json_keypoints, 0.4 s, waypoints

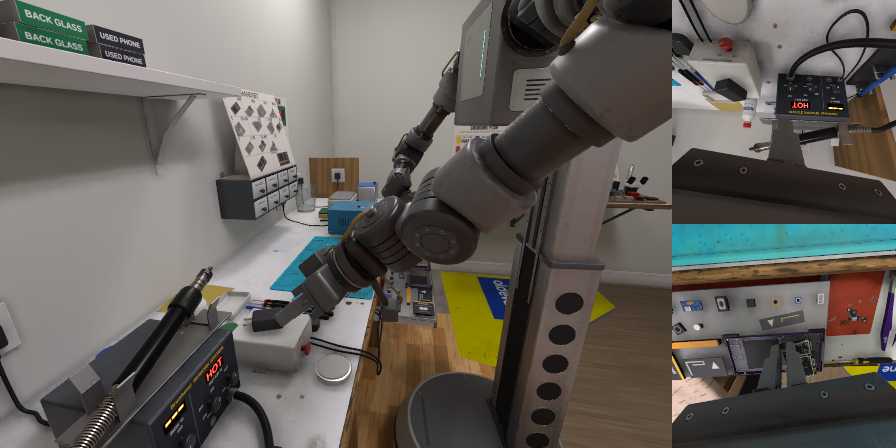R 241 -180 69, 0 0 -100, 9 -100 0, 8. L 474 462 259, 75 -6 -66, 19 97 13, 0. Base. Camera 329 843 528, 16 -94 -30, -99 -16 -3
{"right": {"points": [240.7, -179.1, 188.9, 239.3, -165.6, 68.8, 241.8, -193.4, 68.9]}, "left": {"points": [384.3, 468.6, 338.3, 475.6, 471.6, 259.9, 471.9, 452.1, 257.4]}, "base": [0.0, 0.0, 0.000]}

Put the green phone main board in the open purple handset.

{"right": {"points": [231.8, -179.0, 165.0, 232.6, -167.0, 44.9, 230.8, -192.3, 45.1]}, "left": {"points": [384.3, 468.3, 338.4, 475.7, 471.5, 260.0, 471.9, 451.7, 257.4]}}
